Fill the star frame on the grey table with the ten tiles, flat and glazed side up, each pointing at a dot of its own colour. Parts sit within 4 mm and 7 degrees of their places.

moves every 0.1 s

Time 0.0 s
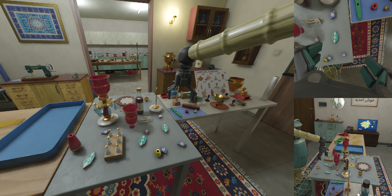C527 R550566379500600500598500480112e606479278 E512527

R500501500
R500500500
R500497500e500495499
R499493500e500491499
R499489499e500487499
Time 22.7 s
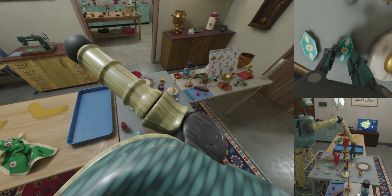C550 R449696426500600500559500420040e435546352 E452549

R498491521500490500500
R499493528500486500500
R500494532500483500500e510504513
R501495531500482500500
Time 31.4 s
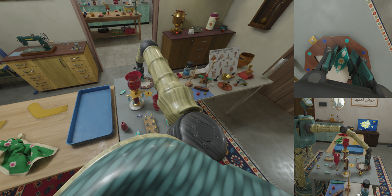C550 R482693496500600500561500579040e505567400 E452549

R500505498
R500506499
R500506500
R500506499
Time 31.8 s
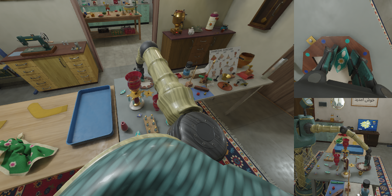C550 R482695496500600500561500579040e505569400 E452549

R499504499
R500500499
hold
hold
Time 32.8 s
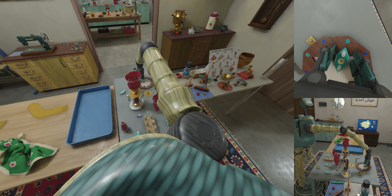C550 R482695496500600500561500579055e505569400 E452549

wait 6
R500499500
hold
hold
hold
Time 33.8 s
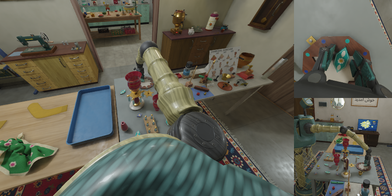C550 R482695496500600500561500579055e505569400 E452549

R499495499
R498489497
R494487493500496500500
R490488487500492500500
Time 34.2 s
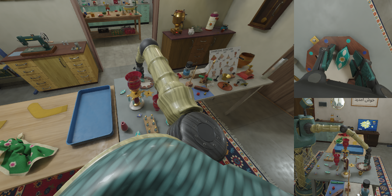C550 R481691495500600500560500580055e505565400 E452549

R484491482500488500500
R480493479500485500500
R479496477500483499500
R479497477500482499500
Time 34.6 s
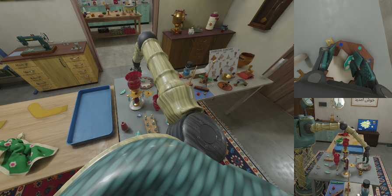C550 R473688486500600500541500591055e502555398 E452549

R479499478500482500500
R480501479499482500500
R482502480499482500500
R482502481500481500500
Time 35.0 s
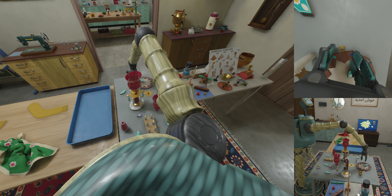C550 R465688478500600500515500599055e500550397 E452549

R482502480500481500500
R482502480500482500500
R483502481500482500500
R482502482500482500500
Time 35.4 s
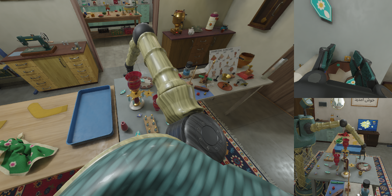C550 R457689469500600500486500599055e497547395 E452549

R483503482500482500500
R483504481499481500500
R482503480499481500500
R482503480500482500500
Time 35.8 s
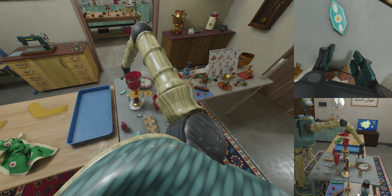C550 R450690461500600500459500591055e495545394 E452549

R481503480500482500500
R481503479500482500500
R480503478500482500500
R478502477500482500500
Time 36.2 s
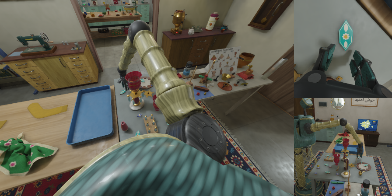C550 R441691452500600500436500577055e492544393 E452549

R478501477500483500500
R479500477500485501500
R482500480499488500500
R487501485499492500500
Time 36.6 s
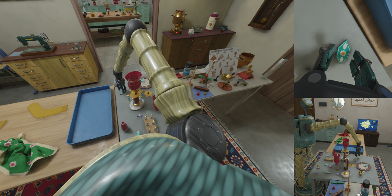C550 R433691443500600500420500560055e488542391 E452549

R492505491
R497507496500499500500
hold
hold
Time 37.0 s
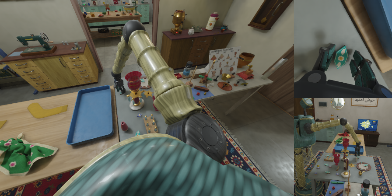C550 R430693441500600500418500557055e486543390 E452549

hold
R501506500
R501511500
R501511500
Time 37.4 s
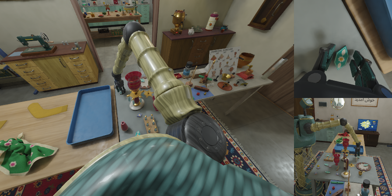C550 R431695441500600500418500558055e486545391 E452549

R500507500
hold
hold
hold
